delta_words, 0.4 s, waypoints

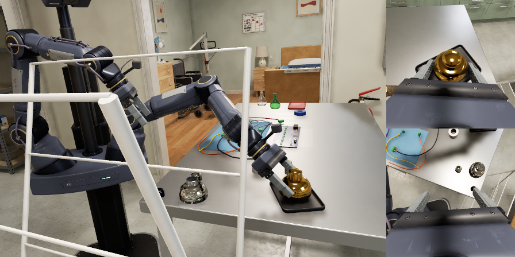R -181 241 926, 50 86 3, 6 0 -100, 110. L 245 428 738, 61 66 -44, -59 0 -81, 84. Camera 466, -3 30 95, 100 9 0

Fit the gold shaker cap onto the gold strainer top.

R right 0 L down 11 tipaway 0 close 10
